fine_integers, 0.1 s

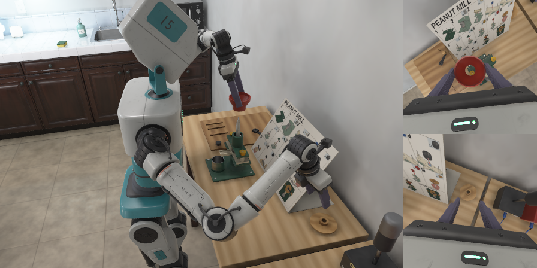R 573 -333 181, 39 15 -91, 36 -93 0, 60. L 392 120 317, 31 -9 -95, -29 -96 0, 90. Base. Camera 171 -1033 924, 4 83 -56, 100 -7 -3
57264,-33326,18094,-29400,-5450,-6488,6041,39198,11989,31722,30213,-4509,5022,8958,0,0,0

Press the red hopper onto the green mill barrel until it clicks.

57264,-33346,18068,-29385,-5450,-6491,6041,38303,8035,33292,29896,-5535,5016,7987,2,-1,0
